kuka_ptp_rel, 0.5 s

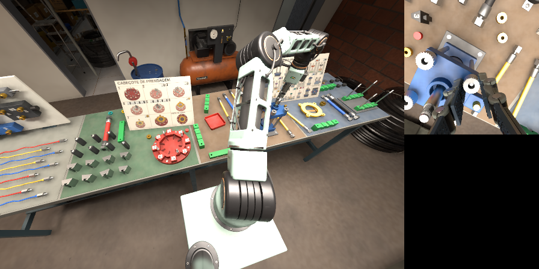R joints 19 59 -60 65 49 80 63, 455 -453 206, 0 0 -100, 71 -71 0, 24. Torso joints 439. Base. Camera -10 116 705, 56 -15 -82, -26 -97 0

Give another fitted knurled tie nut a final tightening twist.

PTP_REL {A1 -1.09, A2 1.17, A3 -2.93, A4 0.54, A5 2.62, A6 0.61, A7 23.83}
GRIP(13.8)
